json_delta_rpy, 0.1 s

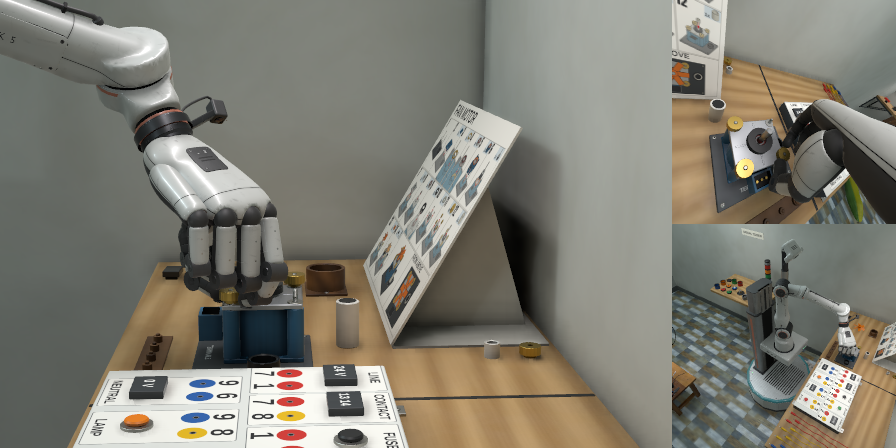R 515 96 76, 0 1 -100, 77 -64 0, 12, tips 25 41 156, 25 88 157, 9 61 105, -14 57 94, -30 56 84. Base. Camera 672 -1046 390, -3 98 -19, 100 4 0

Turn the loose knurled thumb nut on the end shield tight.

{"arm": {"grip": 0.00, "thumb": {"thumb_x": -1.0, "thumb_y": 0.3, "thumb_z": -0.1}}}
